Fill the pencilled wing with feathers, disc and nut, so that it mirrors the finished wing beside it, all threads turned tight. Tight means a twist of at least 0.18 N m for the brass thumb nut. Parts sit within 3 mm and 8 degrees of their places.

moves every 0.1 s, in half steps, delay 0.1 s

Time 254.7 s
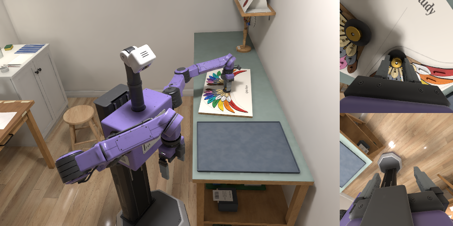C537 R491691417500600500444500417094e413657392 L585753651500600500554500416036e506707622

L498498499500346500500
L500498500500346500500
L500500500500344500500
L500500500500344500500
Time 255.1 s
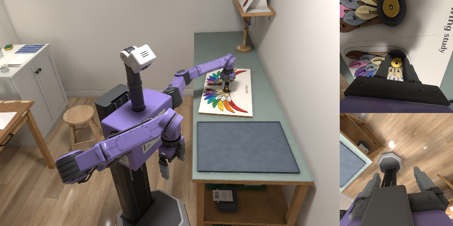C537 R491691417500600500444500417094e413657392 L585753651500600500596500472036e507711622

L500500500500344500500
L500500500500346500500
L500500500500346500500
L500500500500346500500
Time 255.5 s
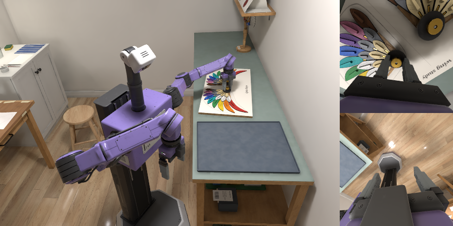C537 R491691417500600500444500417094e413657392 L585753651500600500579500561036e508715621

L500500500500344500500e508520493
L500500500500344500500
L498500499500346500500
L499500497500354500500
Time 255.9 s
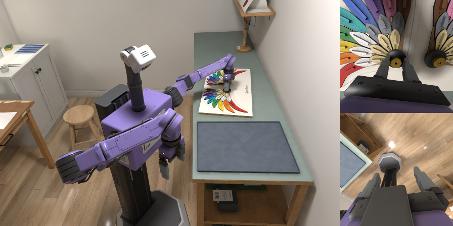C537 R491691417500600500444500417094e413657392 L585753651500600500519500598036e510718619

L501500498500392500500
L501500498500436500500
hold
L500498500
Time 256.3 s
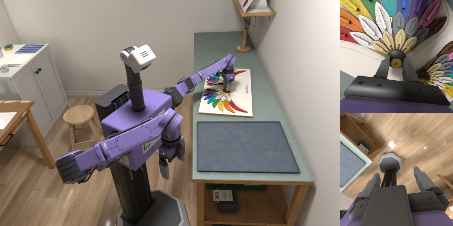C537 R491691417500600500444500417094e413657392 L585753651500600500464500593036e511720618

hold
hold
L500500500500544500487
L500500500500588500500
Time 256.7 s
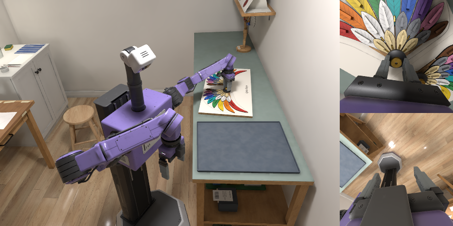C537 R491691417500600500444500417094e413657392 L585753651500600500462500592036e511720618

L500500500500624500500
L500500500500638500500
L500500500500644500500
L500500500500646500496
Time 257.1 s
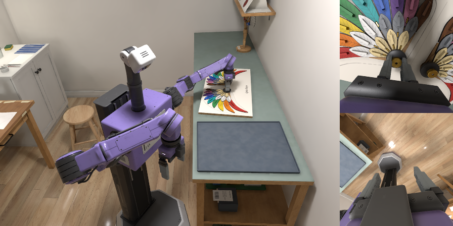C537 R490691417500600500444500417094e413657392 L585753651500600500523500597027e509717620

L500500500500646500500
L500500500502646501500
L499500502502646501500
L499500502502646501500
